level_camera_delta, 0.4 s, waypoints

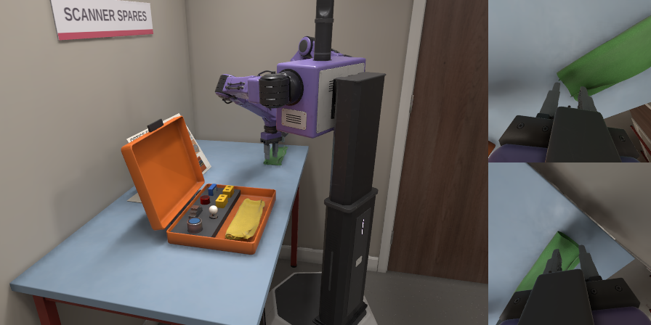R 180 607 1890, 0 100 0, 83 0 56, 36. L 118 607 1653, 0 100 0, 83 0 56, 37. Base. Camera 1453, -1 36 93, 100 2 0

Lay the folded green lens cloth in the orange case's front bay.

R487494506500453500503 L486493505499453500504 B500500500
